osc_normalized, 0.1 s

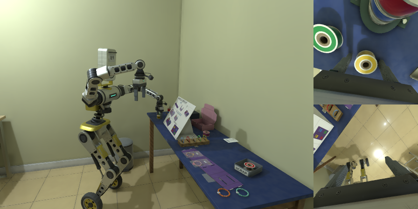R 475 -259 363, 0 0 -100, 0 -100 0, 110. L 387 455 14, 0 0 -100, 67 -75 0, 78. Base. Camera 943 -1330 589, -31 92 -23, 95 32 1

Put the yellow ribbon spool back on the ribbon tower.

[0.000, 0.000, 0.000, 0.000, 0.000, 0.000, -1.00, 0.000, 0.000, 0.000, 0.000, 0.000, 0.000, 0.08, 0.000, 0.000, 0.000]
